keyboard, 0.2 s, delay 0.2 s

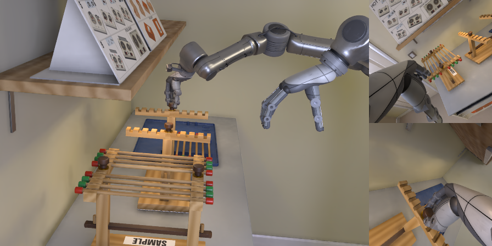R -15 448 1597, 0 100 0, -42 0 91, 21, tips 16 33 134, 25 71 136, 7 68 135, -11 65 131. L 269 295 949, 0 100 0, 100 0 -6, 104, tips 9 10 133, 25 -112 135, 6 -113 135, -11 -113 131. Base. Camera 755, 2 31 95, 100 -6 0

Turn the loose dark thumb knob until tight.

R> q9 thumb 0 -9 2 index 1 6 1 middle 0 3 1 ring 0 1 0
